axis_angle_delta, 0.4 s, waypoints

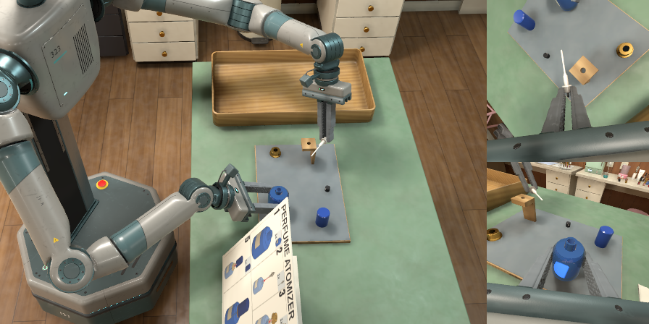R 705 -9 46, 67 58 -47, 66 -75 0, 55. L 766 212 98, 20 -32 -93, -93 23 -28, 11. Base. Camera 946 -913 1342, -23 59 -77, 93 37 1

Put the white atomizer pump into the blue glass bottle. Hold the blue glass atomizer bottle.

right position: 0.0 0.0 -0.1; rotation: -0.54 -0.28 -0.79 0.1; gripper: 4.5
left position: -1.2 -4.4 2.2; rotation: -0.04 -0.60 -0.80 28.0; gripper: 0.0
base: 0.0 0.0 0.0
